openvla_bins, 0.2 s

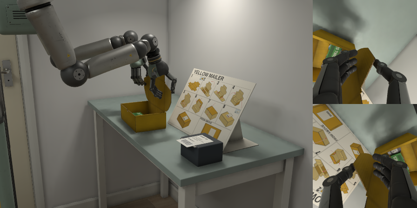R 42 -54 1472, 32 87 37, -94 24 23, 40, tips 0 -30 145, 23 27 147, 0 28 146, -23 28 146. L -62 -125 1740, 29 89 36, 60 -46 65, 38, tips 0 28 145, 23 -26 147, 0 -27 147, -23 -27 147. Base. Camera 526, 0 -96 -27

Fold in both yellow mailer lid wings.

127 128 128 128 128 128 63 128 130 128 128 126 128 128 126 128 128 126 128 127 128 127 128 128 128 57 128 126 128 128 130 128 128 130 128 128 131 128 128 128 128
